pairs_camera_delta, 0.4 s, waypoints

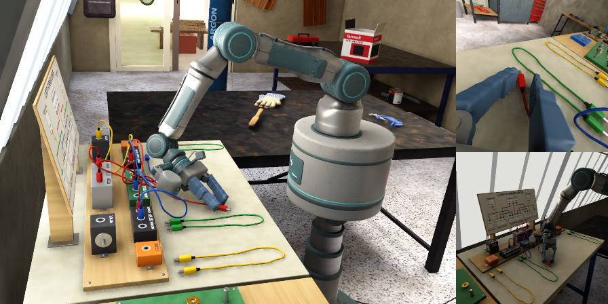R -34 149 1287, 66 66 -35, -62 21 -76, 27. Base. Camera 655, 7 -92 -38

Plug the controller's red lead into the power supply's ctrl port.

position x=+9 y=+5 z=+3 rotation rx=+0.5 ry=-5.5 rz=-2.5 | base forward=+0 left=+0 turn_left=+0.0
